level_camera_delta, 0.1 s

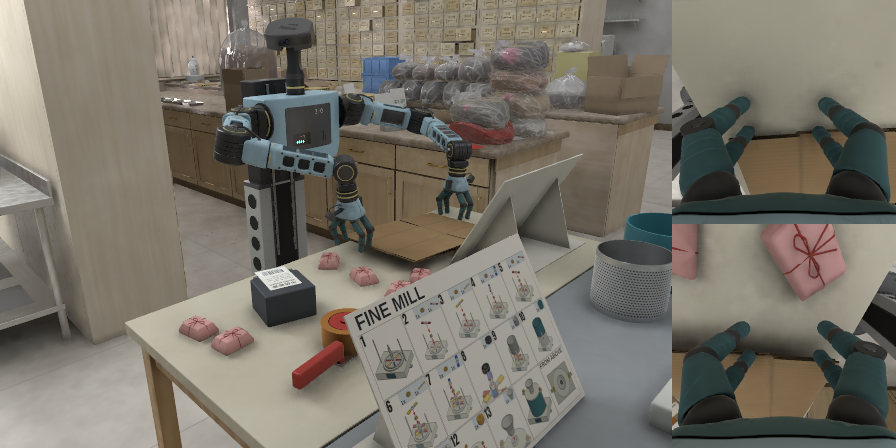R 31 546 1425, 8 99 10, -75 0 66, 70, tips 19 -43 131, 19 43 131, -19 43 131, -19 -42 131. L 392 581 1765, -5 100 -4, 62 0 -79, 70, tips 19 43 131, 19 -43 131, -19 -43 131, -19 42 131. Base. Camera 1396, -1 33 95, 100 3 0

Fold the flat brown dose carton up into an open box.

R502502502517499485499t500500500i500500500m500500500r500499500 L498495499483502522501t500500500i500501500m500500500r500502500 B500500500
